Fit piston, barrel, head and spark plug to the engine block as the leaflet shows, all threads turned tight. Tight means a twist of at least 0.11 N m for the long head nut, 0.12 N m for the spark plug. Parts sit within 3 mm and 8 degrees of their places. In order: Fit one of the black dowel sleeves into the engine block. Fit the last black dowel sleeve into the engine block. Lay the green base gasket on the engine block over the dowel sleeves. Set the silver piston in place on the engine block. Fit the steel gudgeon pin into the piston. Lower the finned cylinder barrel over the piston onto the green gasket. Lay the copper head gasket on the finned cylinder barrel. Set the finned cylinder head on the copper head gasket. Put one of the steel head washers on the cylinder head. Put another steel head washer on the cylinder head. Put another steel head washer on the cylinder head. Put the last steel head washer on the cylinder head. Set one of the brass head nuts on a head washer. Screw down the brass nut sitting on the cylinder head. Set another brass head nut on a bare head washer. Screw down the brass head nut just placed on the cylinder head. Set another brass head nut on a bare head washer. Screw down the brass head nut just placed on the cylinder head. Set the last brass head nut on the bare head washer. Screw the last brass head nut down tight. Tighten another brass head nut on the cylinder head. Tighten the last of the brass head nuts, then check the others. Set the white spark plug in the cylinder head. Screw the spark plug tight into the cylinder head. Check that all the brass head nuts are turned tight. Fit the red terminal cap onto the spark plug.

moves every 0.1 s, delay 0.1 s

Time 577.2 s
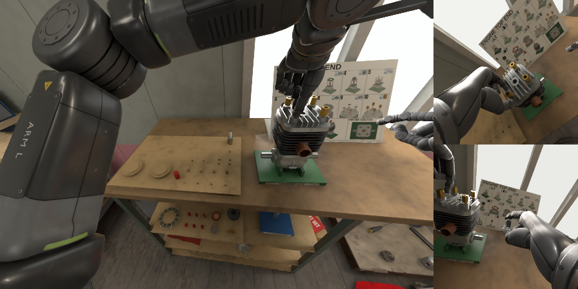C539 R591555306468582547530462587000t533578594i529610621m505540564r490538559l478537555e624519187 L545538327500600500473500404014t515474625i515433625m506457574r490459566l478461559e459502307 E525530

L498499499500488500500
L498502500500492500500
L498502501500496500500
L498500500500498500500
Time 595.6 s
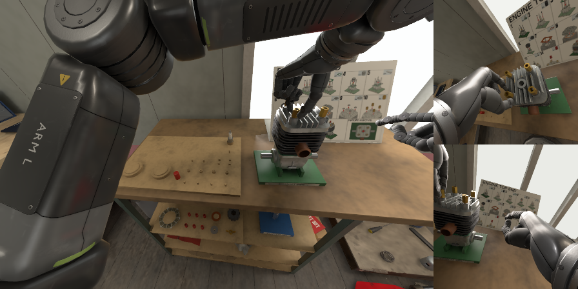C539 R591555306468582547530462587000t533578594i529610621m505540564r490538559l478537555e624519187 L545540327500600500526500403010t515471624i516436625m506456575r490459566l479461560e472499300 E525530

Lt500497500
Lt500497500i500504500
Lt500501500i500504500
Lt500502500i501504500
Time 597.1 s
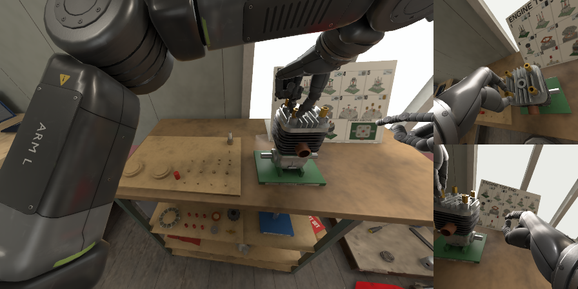C539 R591555306468582547530462587000t533578594i529610621m505540564r490538559l478537555e624519187 L545540327500600500526500403001t515466624i516443625m506456567r491460560l479460554e472499300 E525530

L499498499500507500500m500500497r499499498l500499498e494498500
L499498499500513500500
L499498499500516499500m500499498l500499499
L499499499500517499500t501476490m500499498r500499499l500499499
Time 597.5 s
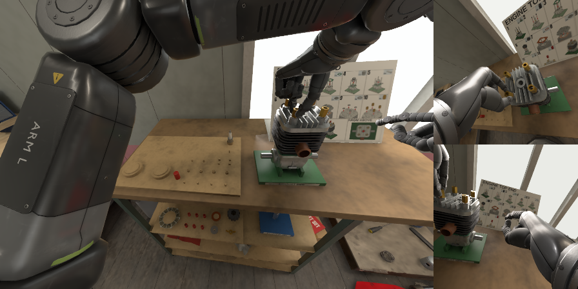C539 R591555306468582547530462587000t533578594i529610621m505540564r490538559l478537555e624519187 L545540327499600500517500401001t516466624i516443625m506456564r490459557l478459552e470498300 E525530

L499499500500516500500
L499498500500512500500
L499498499500509500500
hold
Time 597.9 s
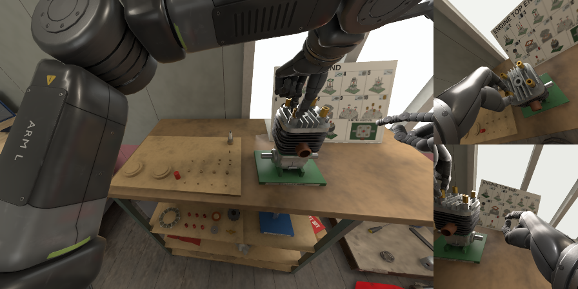C539 R591555306468582547530462587000t533578594i529610621m505540564r490538559l478537555e624519187 L545540327500600500495500400002t519466624i516443625m506455563r490458556l478458551e464500304 E525530

Lt497477491r500499499
hold
hold
L499499499500504499500
L499499499500507499500
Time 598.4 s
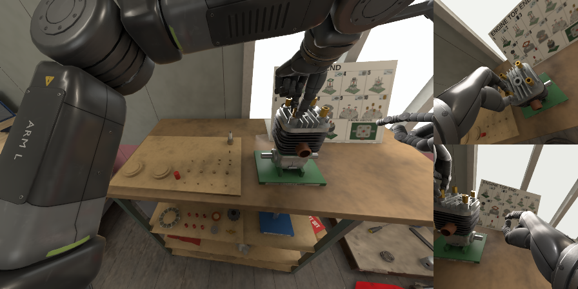C539 R592555306468582547530462587000t533578594i529610621m505540564r490538559l478537555e624519187 L545540327500600500492500400002t519466624i516443625m506455562r490457556l478458551e464500304 E525530

L499499499500508500500t496477490
L500499499500507500500
hold
Lt495477491
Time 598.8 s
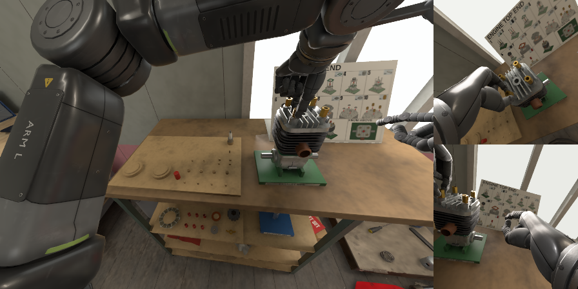C539 R592555306468582547530462587000t533578594i529610621m505540564r490538559l478537555e624519187 L545540327500600500483500401002t519465624i516442625m506455562r490457556l478458551e462501305 E525530

hold
hold
L499498500500504500500t494477491i505524489
L499498500500507500500e495500501
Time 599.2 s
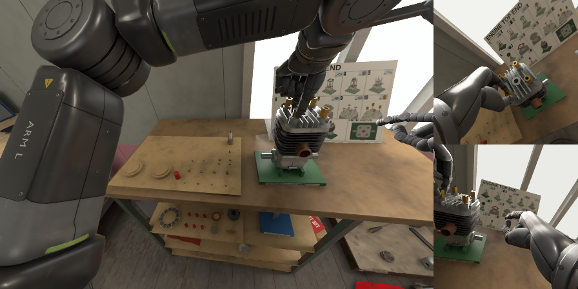C539 R592555306468582547530462587000t533578594i529610621m505540564r490538559l478537555e624519187 L545540327500600500482500402002t519465624i516442625m506455562r490457556l478458551e462501305 E525530

L499499500500508500500
L499499499500507500500
Lt493477490
hold
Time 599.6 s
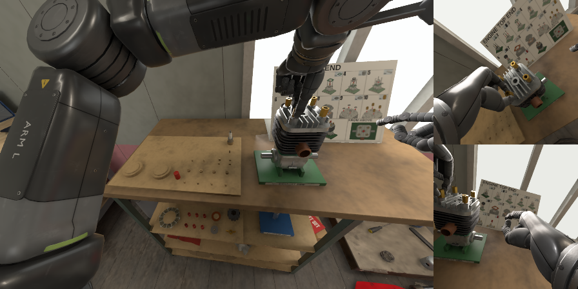C539 R592555306468582547530462587000t533578594i529610621m505540564r490538559l478537555e624519187 L545539327500600500473500404002t519466624i516442625m506455562r490457556l478458551e459501306 E525530

hold
L499499500500504499500
L499499500500507499500
L499499500500508500500
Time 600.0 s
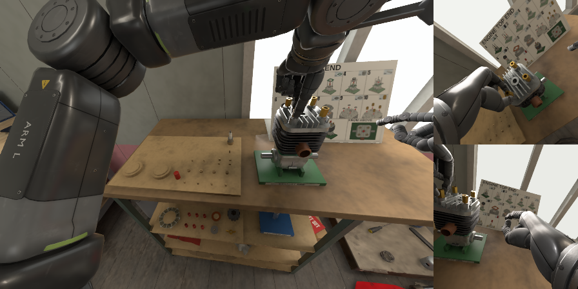C539 R592555306468582547530462587000t533578594i529610621m505540564r490538559l478537555e624519187 L545540327500600501469500405001t513465623i516443625m506455562r490457556l478458551e458502307 E525530

L501498497500508500500t504482493i505523489
L501497494t509493498i504519491
hold
hold
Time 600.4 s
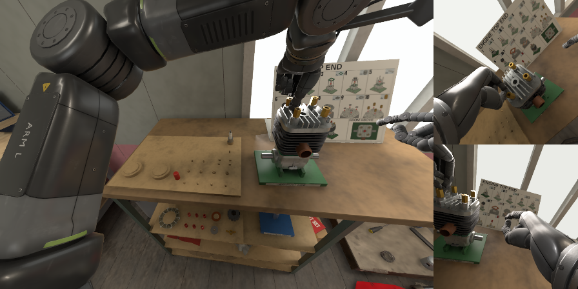C539 R591555305468583547530462588000t533578594i529610621m505540564r490538559l478537555e624519186 L545540327500600501462501407000t509447617i517449623m506455562r490457556l478458551e456503307 E525530

Lt508495499i504519491
hold
Lt508497500i504517492m500501501r500500501l500500501
Lt507508503i501506497m500500502r500502503
Lt505519506i499493500m500503507r500502506l501501504
Lt505523507i499488501m500502510r500502509l501502505
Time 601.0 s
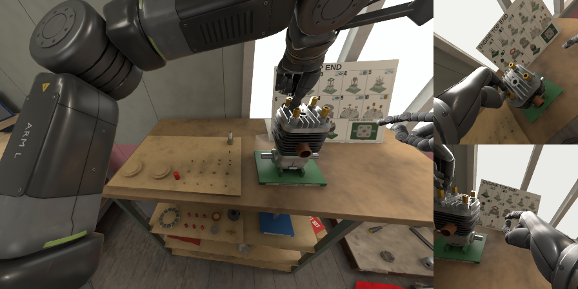C539 R591555305468582547530462587000t533578594i529610621m505540564r490538559l478537555e624519186 L545539327500600501462501407000t508447617i517447624m506455563r490458557l478458552e456503307 E525530

Lm500501508
Lt509514504i499494501m500499504
Lt504505501m500499502l500500502
Lt501501500
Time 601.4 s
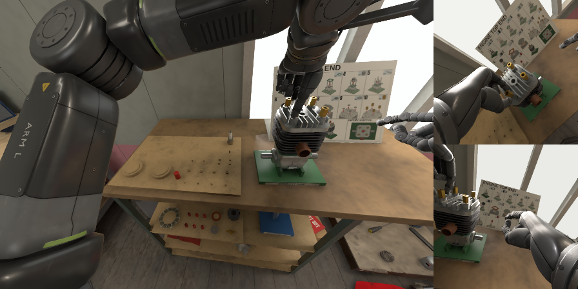C539 R591555306468582547530462587000t533578594i529610621m505540564r490538559l478537555e624519187 L546539327500600501461501408009t514470624i516436625m507457573r490460565l479460556e457503308 E525530

Ll500500502
hold
hold
Ll500501501
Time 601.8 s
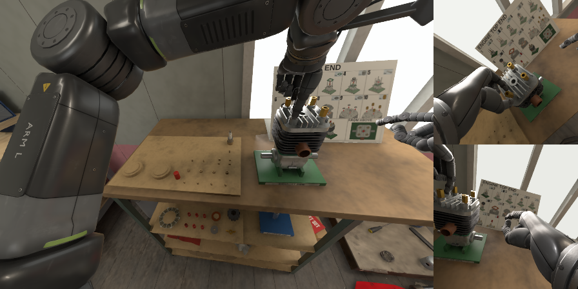C539 R591555306468582547530462587000t533578594i529610621m505540564r490538559l478537555e624519187 L545539327500600500462500408010t515471624i515435625m507456574r490460566l478460559e457503308 E525530

L499496499
L499490499
L498485499
L498484499
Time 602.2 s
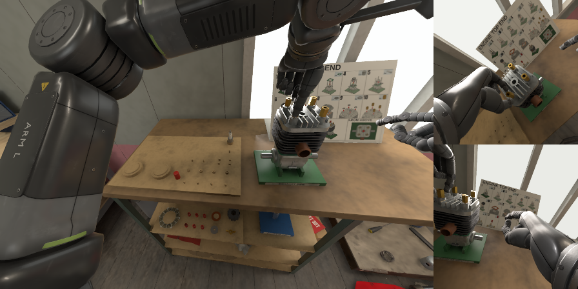C539 R591555306468582547530462587000t533578594i529610621m505540564r490538559l478537555e624519187 L545536327500600500462500408010t515471624i515435625m507456574r490460566l478461560e457502307 E525530

L498488499
hold
hold
hold
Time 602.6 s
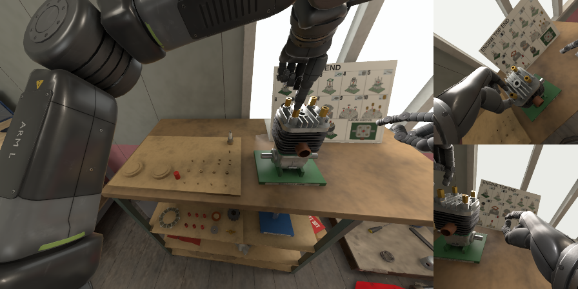C539 R591555306468582547530462587000t533578594i529610621m505540564r490538559l478537555e624519187 L545534327500600500462500408010t515471624i515435625m507456574r490460566l478461560e457501307 E525530

Lt500501500i500498501m500500501
Lt500509502i500488502m499499510
Lt500524502i502475502m498487534
Lt500534499i505468499m498462546
Lt500531497i505475497m498444537
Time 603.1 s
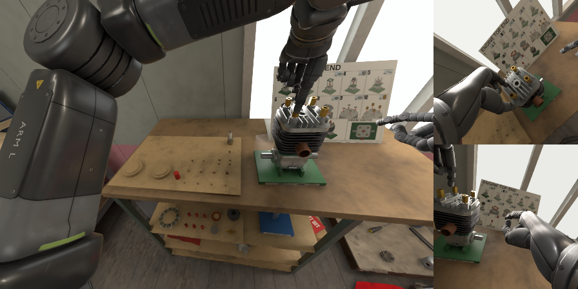C539 R591555306468582547530462587000t533578594i529610621m505540564r490538559l478537555e624519187 L545534327500600500462500408052t515493626i517410628m505443610r490460566l478461560e457501307 E525530

Li507484497m502457516
Lm502474502
Lm502489499
hold
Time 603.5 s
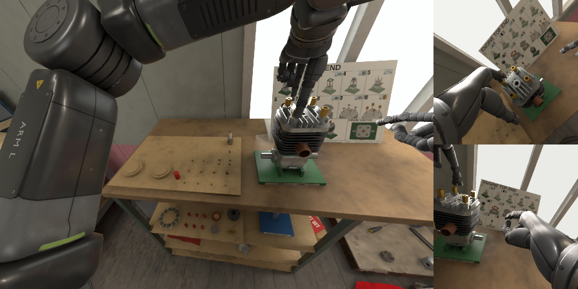C539 R591555306468582547530462587000t533578594i529610621m505540564r490538559l478537555e624519187 L545534327500600500462500408096t515512623i524396625m506396626r490460566l478461560e457501307 E525530

hold
hold
L499499499500496500500t500492502i500503501m500503500
L499498499500492500500t500487501i500509500m500509500
L499498498500490500500t500485501i500511500m500512500e508493493
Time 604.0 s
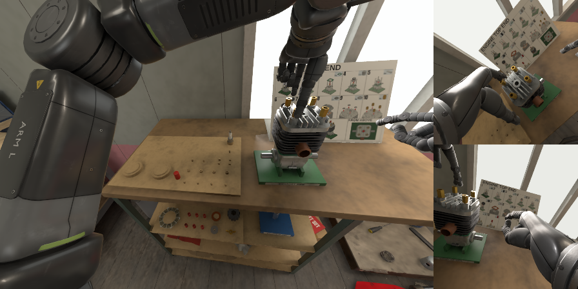C539 R591555306468582547530462587000t533578594i529610621m505540564r490538559l478537555e624519187 L545534327500600500463500407096t515510624i524397625m506395625r490460566l478461560e458501306 E525530

L499499498500491500500t500489500i500510499m500512500
Lt500489500i500510500m500512500
L498499499500498500500t500488500i500513500m500512500
Lt500488500i500512500m500512500
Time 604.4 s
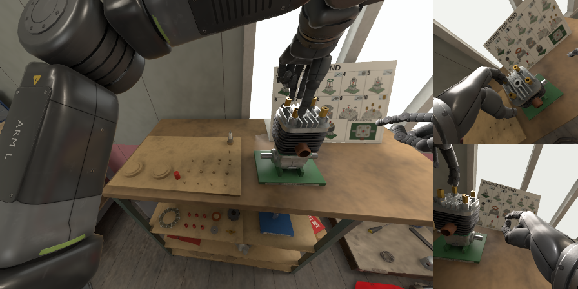C539 R591555306468582547530462587000t533578594i529610621m505540564r490538559l478537555e624519187 L546534326500600500474500403068t515493625i524411625m506410625r490460566l478461560e460499304 E525530

Lt500490500i500512500m500512500
Lt500491500i500511500m500512500
Lt500493500i500505500m500505500
Lt500497500i500504500m500505500
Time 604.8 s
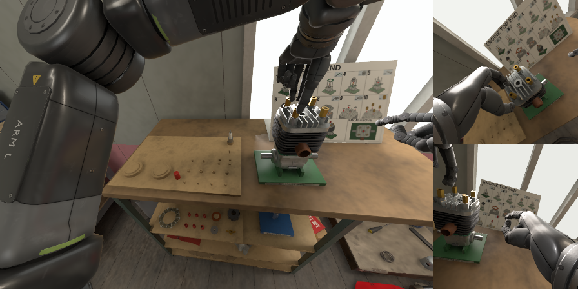C539 R591555306468582547530462587000t533578594i529610621m505540564r490538559l478537555e624519187 L545534326500600500474500403035t515478625i524429625m506427625r490460566l478461560e460499304 E525530

Lt500498499
Lt501486496i499509498m500508497r500499498l501500498
Lt500497499i500502499m500502499r500499500l501500500
Lt501490498i499505499m500505499r500500499l500500499
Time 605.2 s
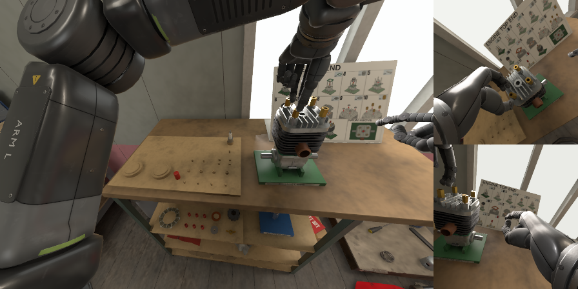C539 R591555306468582547530462587000t533578594i529610621m505540564r490538559l478537555e624519187 L545534326500600500474500403020t515469623i523435624m506434624r490460565l479461559e460499304 E525530

Lt500507502i500496501m500497502r500500501l500500501
hold
Lm500497501
hold
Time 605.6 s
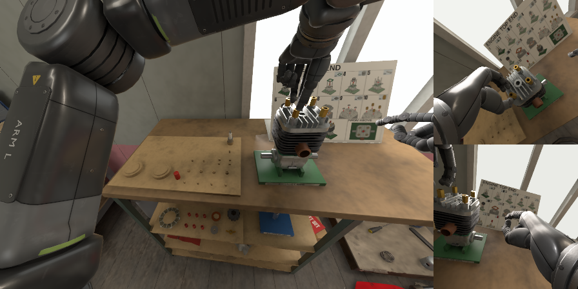C539 R591555306468582547530462587000t533578594i529610621m505540564r490538559l478537555e624519187 L545534326500600500474500403025t516473624i523433625m506432625r490460565l479461559e460499304 E525530

hold
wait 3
L499505500
L499511500
L499514500
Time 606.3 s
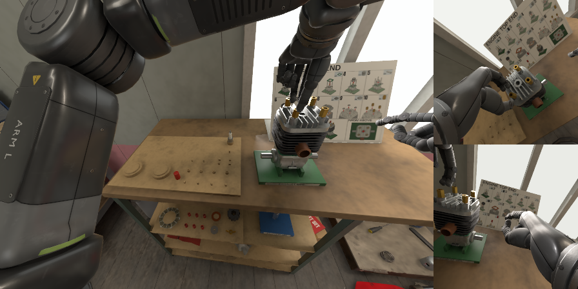C539 R591555306468582547530462587000t533578594i529610621m505540564r490538559l478537555e624519187 L546535326500600500474500403029t515475624i523431625m506431625r490459566l479461560e460500305 E525530

L498511499
L498507499
hold
L499500499
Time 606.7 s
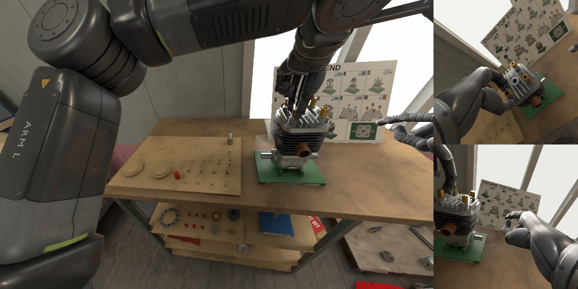C539 R591555306468582547530462587000t533578594i529610621m505540564r490538559l478537555e624519187 L545539326500600500474500403029t515475624i523431625m506431625r490459566l479461560e460501306 E525530

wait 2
Lt500494500i500504500m500505500
hold
Li500504500m500505500
Lt500496500i500504500m500505500
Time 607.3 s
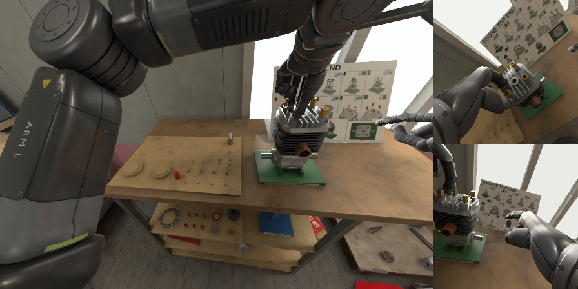C539 R591555306468582547530462587000t533578594i529610621m505540564r490538559l478537555e624519187 L546540326500600500474500403021t515471624i523434625m506435625r490459566l479461560e460501306 E525530

Lt500496500i500504500m500505500
Lt499496500i500504500m500505500
Lt499495500i500504500m500505500
Lt500497500i500504500m500501500
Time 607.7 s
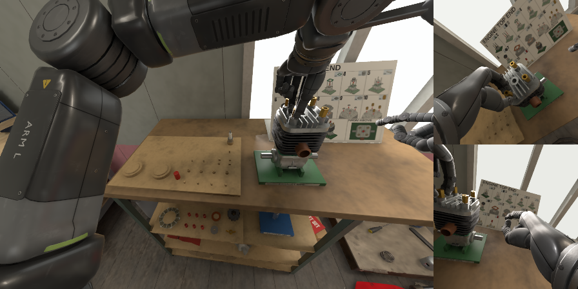C539 R591555306468582547530462587000t533578594i529610621m505540564r490538559l478537555e624519187 L546540326500600500474500403012t515467625i523439625m506441626r490459566l479461560e460501306 E525530

Lt500500499i500505500
Lt501492498i500503499m500505498
Lt502479493i499508497m499511495r500500498l500500498
Lt503473489i498510495m499514493r500500497l501500497
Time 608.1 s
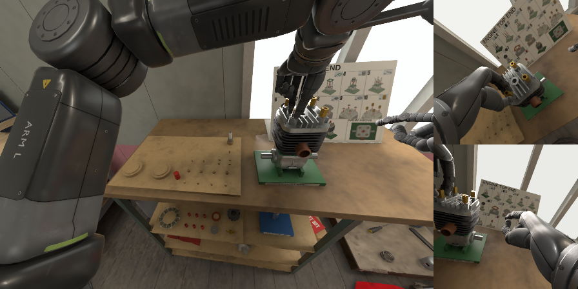C539 R591555306468582547530462587000t533578594i529610621m505540564r490538559l478537555e624519187 L546540326500600500474500403009t515466624i524442626m506442626r490459566l479461560e460501306 E525530

Li498510496
Lt502475490i497511496r500500497l501499497
Lt501476490r500500497
Ll500500498
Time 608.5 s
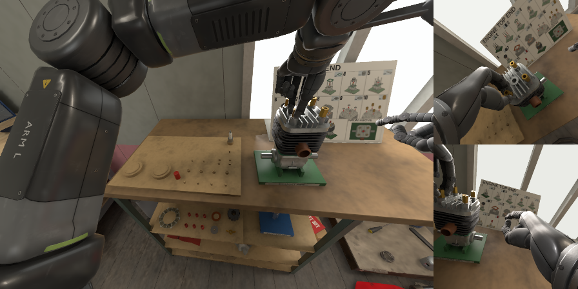C539 R591555306468582547530462587000t533578594i529610621m505540564r490538559l478537555e624519187 L546540326500600500474500403006t517463624i524442625m506443625r490460562l479461556e460501306 E525530

Li498512495r500500497l500500498
hold
L498498500500503500500t500476490r500499497l500499498
L498498500500507500500
L498498500500511499500
